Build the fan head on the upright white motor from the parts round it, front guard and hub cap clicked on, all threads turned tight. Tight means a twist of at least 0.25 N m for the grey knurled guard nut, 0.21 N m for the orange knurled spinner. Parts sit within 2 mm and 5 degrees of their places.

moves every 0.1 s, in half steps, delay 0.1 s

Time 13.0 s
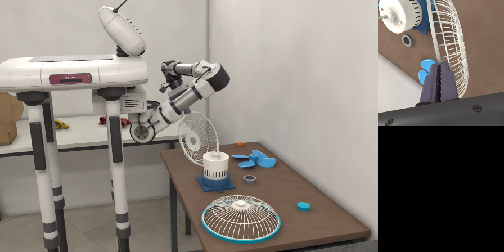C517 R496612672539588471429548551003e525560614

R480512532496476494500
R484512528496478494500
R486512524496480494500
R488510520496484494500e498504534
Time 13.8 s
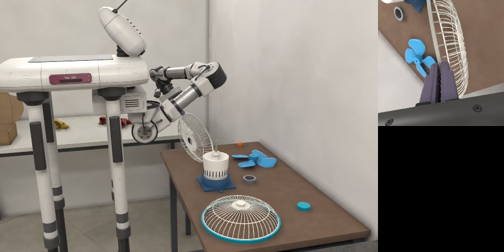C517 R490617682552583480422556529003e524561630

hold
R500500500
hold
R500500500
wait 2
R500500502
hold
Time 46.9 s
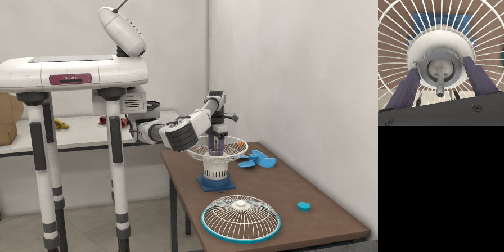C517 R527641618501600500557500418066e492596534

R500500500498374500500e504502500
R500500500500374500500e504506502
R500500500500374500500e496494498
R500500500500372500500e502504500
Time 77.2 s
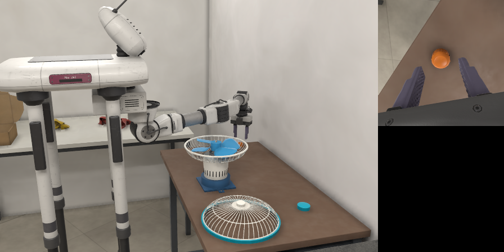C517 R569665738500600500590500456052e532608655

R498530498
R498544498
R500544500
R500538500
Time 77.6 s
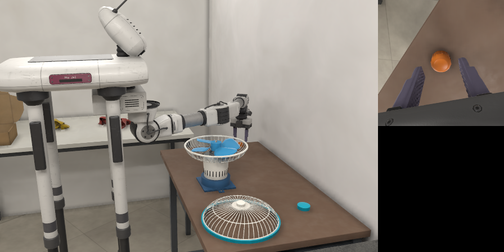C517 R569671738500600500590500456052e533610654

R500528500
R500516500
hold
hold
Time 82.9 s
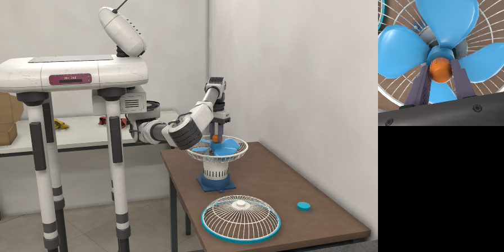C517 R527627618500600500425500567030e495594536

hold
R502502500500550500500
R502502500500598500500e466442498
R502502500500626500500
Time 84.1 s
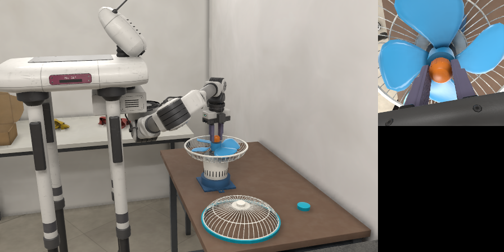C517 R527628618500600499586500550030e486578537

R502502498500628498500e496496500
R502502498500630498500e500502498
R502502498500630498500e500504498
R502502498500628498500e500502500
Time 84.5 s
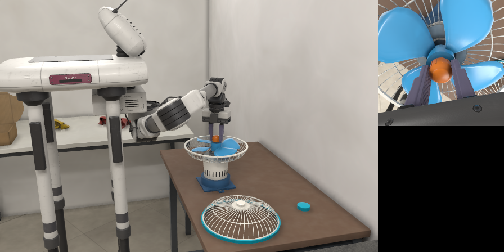C517 R527628618500600499593500464030e486578537

R502502498500628498500e500502500
R502502498500630498500e498498500
R502502498500630498500e500500502
R502502498498630500500e504504500
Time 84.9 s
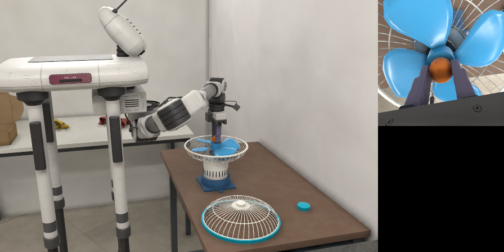C517 R527628618500600500530500405030e486578537

R502502498500628500500e500500502
R500502498500628500500e498498502
R500502500498622500510e502502498
R500502500498580500500
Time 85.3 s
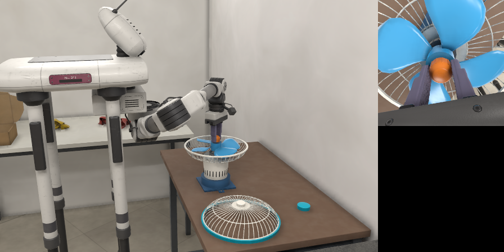C517 R527628618500600500436500423030e486578537

hold
R500500500500506500500
R500500500
hold
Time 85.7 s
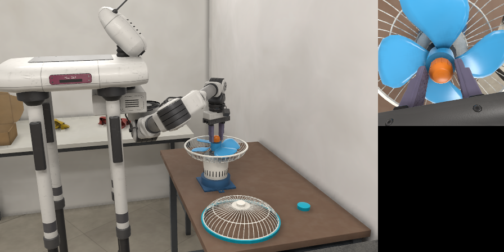C517 R527628618500600500419500441040e486578537

hold
R500500500500450500500e522534496
R500500500500400500500
R502500500500374500500e536558496
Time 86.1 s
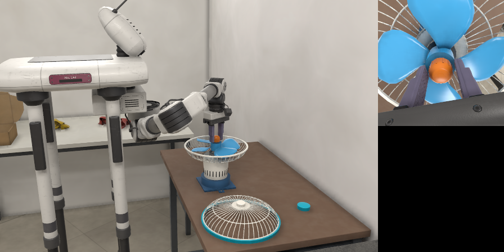C517 R527628618500600500434500425040e487580537

R502500500498374500500e522534498
R500498500498374500500e508510500
R498498500500374500500e500500500
R500500500500372500500e496494500
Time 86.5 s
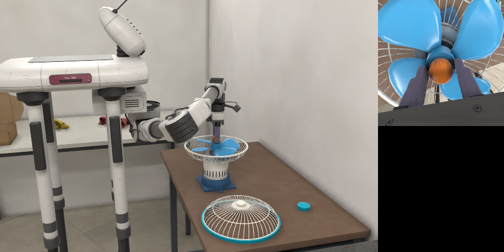C517 R527628618500600499516499401040e492589536

R500500500500372500500e500500500
R500500500500372500500e498500500
R500500500500372500500e498500500
R500500500500372500500e502506500
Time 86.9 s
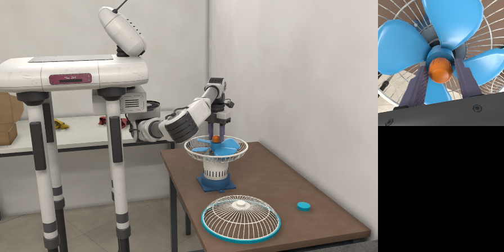C517 R527628618501600499587499452040e492588536

R500498500500374500500e502504500
R500500500500374500500e496494500
R500500500500372500500e496494500
R500500500500372500500e502504500
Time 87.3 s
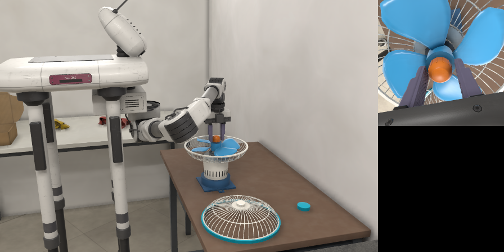C517 R527628618501600500593499538040e492589536

R500500500500372500500e504506502
R500500500498372500500e502500500
R500498500498372500500e498492502
R500498500500374500500e500500500
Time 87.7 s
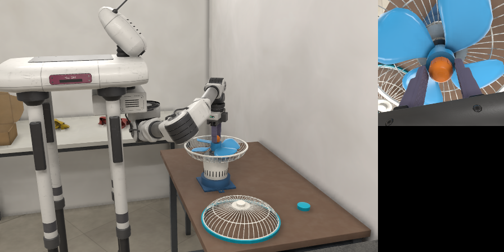C517 R527628618501600499528500596040e492589536

R500500500500374500500e500502500
R500500500500372500500e516528500
R500500500498380500460
R500500500500422500500
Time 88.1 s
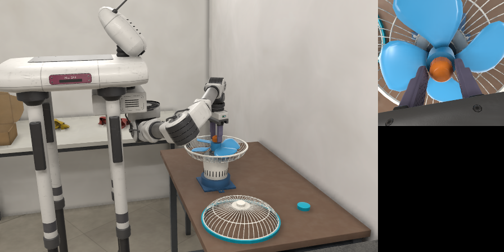C517 R527628618501600500443500582040e493590536

R500500500500468500500
hold
R500500500
hold
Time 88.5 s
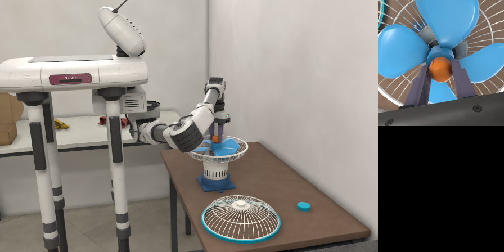C517 R527628618501600500425500566031e496596536

hold
hold
R502502500500550500500e482466500
R502502500500600500500
R502502500500628500500e456424500
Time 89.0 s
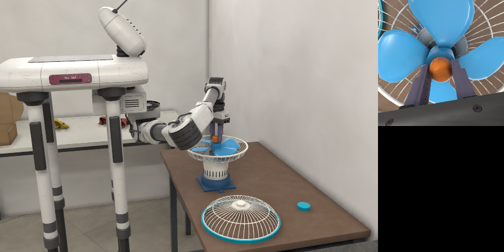C517 R527628618501600500441500580031e495594536

R502502500500630500500
R502502498500630500500
R502502498500630500500e474458506
R502502500500630500500e490486500
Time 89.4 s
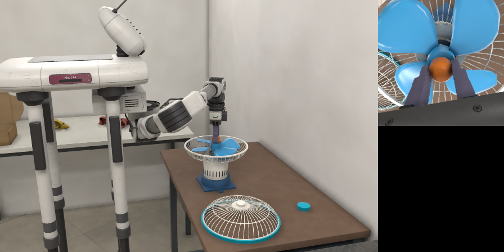C517 R527628618501600499525500597031e487580537

R502502500502630500500e498500500
R502502500500628500500e502502500
R502502500500628500500e502506496
R502502498502630498500e496502498
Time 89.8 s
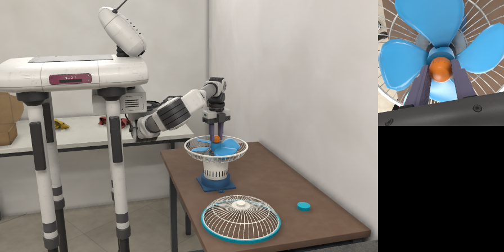C517 R527628618500600499591500541031e486578538

R502502498500630498500e498500498
R502502498500630498500e502506498
R502502498500628498500e498500500
R502502498500628498500e496496500
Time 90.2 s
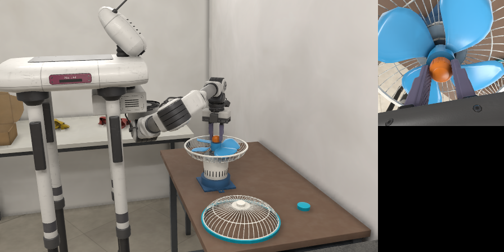C517 R527628618500600499589500454031e486578537

R502502498500628498500e498498500
R502502498500630498500e500500502
R502502498500630498500e500504500
R502502498500628500500e496494502
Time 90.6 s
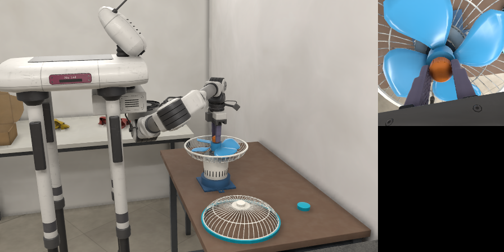C517 R527628618500600500519500402031e486578537

R502502498498628500500e498494502
R502502498498628500500e500500500
R502502498500620500510e500500502
R502502498498580500500e500494502
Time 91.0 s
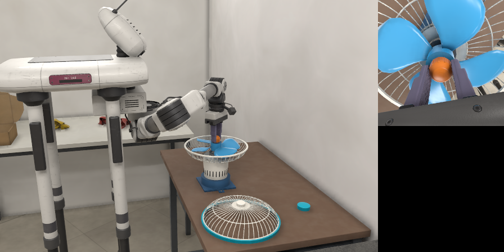C517 R527628618500600500436500423031e486578537

R502502498498534500500
hold
hold
R500500500
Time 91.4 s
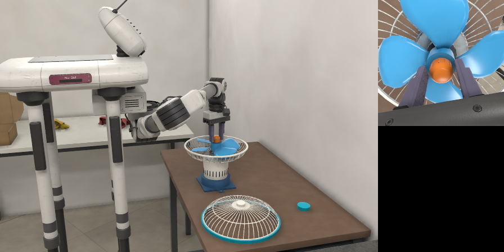C517 R527628618500600500419500441041e485578537

hold
hold
hold
R500500500500450500500
R500500500500400500500
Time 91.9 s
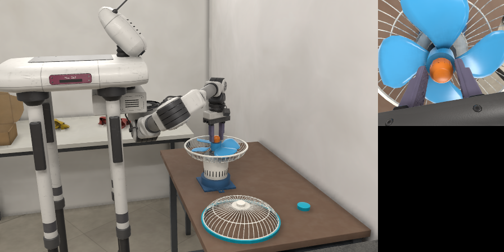C517 R527628618500600499419500441041e486577537

R500502500500374500500
R500500500500374500500e526542498
R500500500500374500500e508512500
R500500500500374500500e502504500
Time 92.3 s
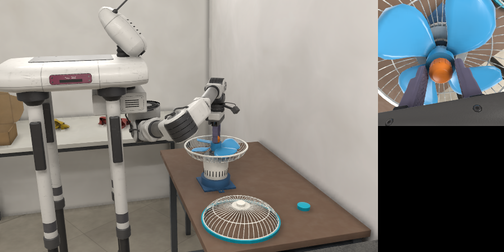C517 R527628618500600499483499401041e492588536

R500500500500372500500e500502500
R500500500500372500500e498498500
R500500500500372500500e496492500
R500500500500372500500e502502500
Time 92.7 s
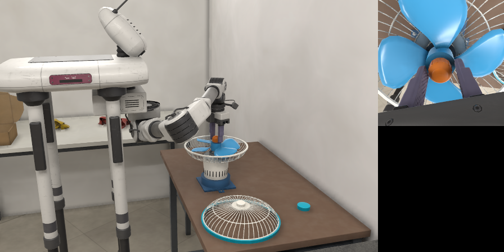C517 R527628618500600499558499418041e492588536

R500500500500372500500e504508500
R500500500500374500500e500502500
R500500500500374500500e494492500
R500500500500372500500e498498500
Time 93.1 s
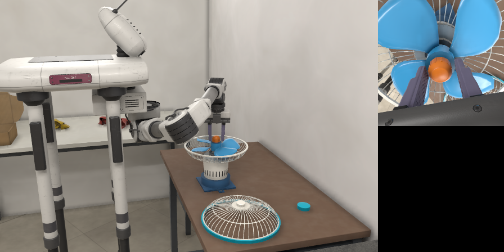C517 R527628618500600499600500505041e492589536

R500500500500372500500e504508500
R500500500500372500500e502504500
R500500500500372500500e500500500
R500500500500372500500e498496500
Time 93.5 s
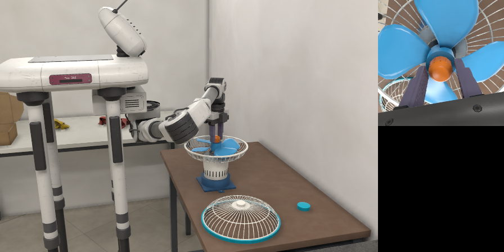C517 R527628618501600500558500581041e492589536

R500500500500374500500e500500500
R500500500500374500500e498496500
R500500500500372500500e512516504
R500500500498380500460
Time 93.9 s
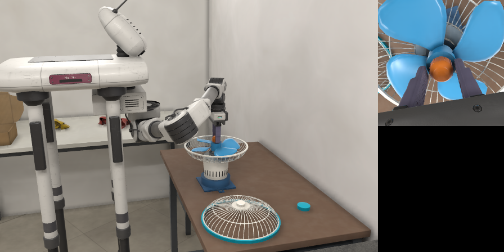C517 R527628618500600500473500596041e492589536

R500500502500422500500
R500500502500468500500
R500500500
hold
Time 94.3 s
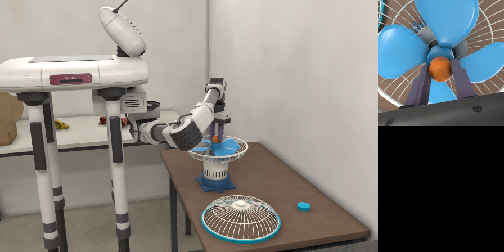C517 R527628618500600500425500566031e496595536

hold
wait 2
R500500498500550500500e480468498
R500500498500600500500
R500500498500626500500e454424502
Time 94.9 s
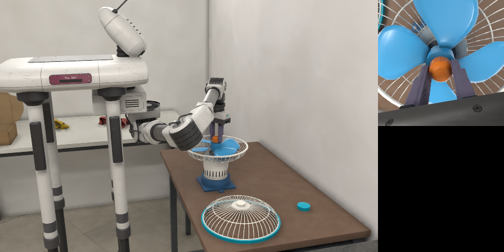C517 R527628618500600500433500574030e495593536

R500500498500628500500
R500500498500628500500e462438508
R500500498500628500500e482470506
R500500500500628500500e496492502
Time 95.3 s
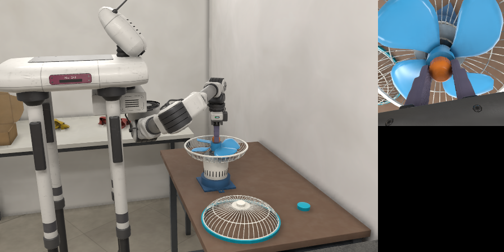C517 R527628618501600500515500599030e486579537

R500500500500628500500e502502500
R500500500500628500500e502502500
R500500500500628500500e504504500
R500500500500628500500e498496500
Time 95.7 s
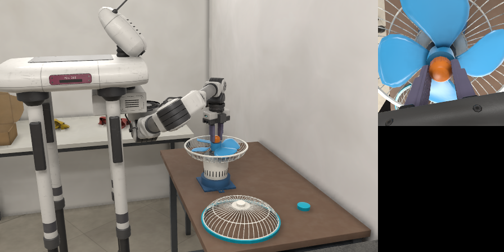C517 R527628618501600499587500550030e486578537

R502500500500628500500e500496502
R502500500500628500500e502502500
R502500500500628500500e502502500
R502500500500628498500e502502500
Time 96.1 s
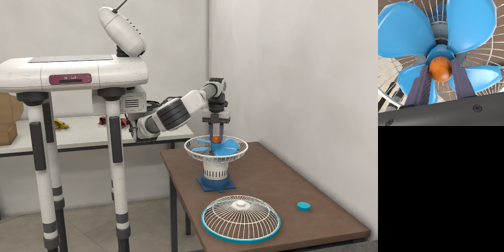C517 R527628618500600499593499464030e486578537

R502500500500628498500e498496500
R502500500500628500500e500498500
R502500500500628498500e502502500
R504500500500628498500e500500500
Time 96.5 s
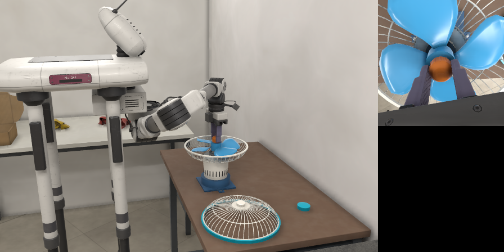C517 R526628618500600499530499404030e486578537

R504500500500628500500e498498498
R504500498500628498500e496496500
R502500498500628498500e498502498
R502500498500628498500e502506498
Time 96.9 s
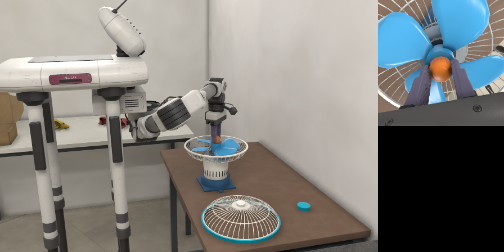C517 R526628618500600499453499412030e486578537

R502500498500620498510e494492502
R502500498500578498500
R502500498500532498500
hold
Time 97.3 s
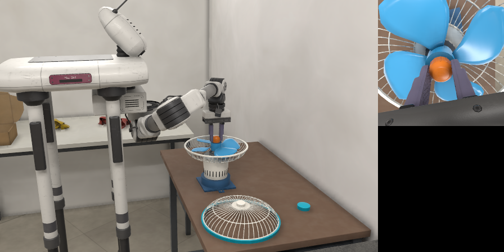C517 R527628618500600500403500476030e485577538

hold
hold
hold
hold
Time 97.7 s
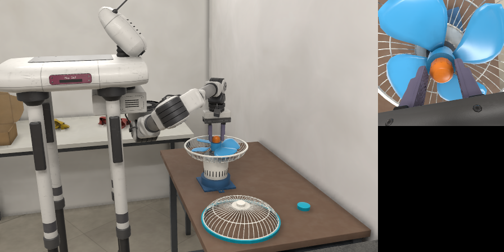C517 R527628618500600500402500482040e485576538

hold
R500500500500450500500
R500500500500400502500
R500500500500374502500e548576492
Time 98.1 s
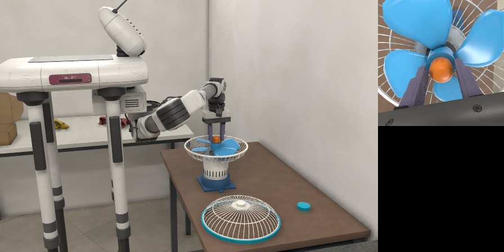C517 R527628618500600500408500461040e485578537

R500500500500374500500e530550496
R500502500500374498500e512522500
R500500500498372498500e506508500
R500500500498372500500e504500502
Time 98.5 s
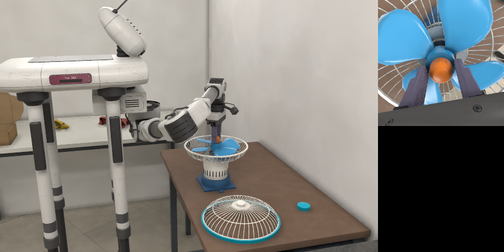C517 R527628618500600500461500408040e492588536

R500500500500372500500e494490500
R500500500500374500500e494492500
R500500500500374500500e502504500
R500500500500372500500e502506500
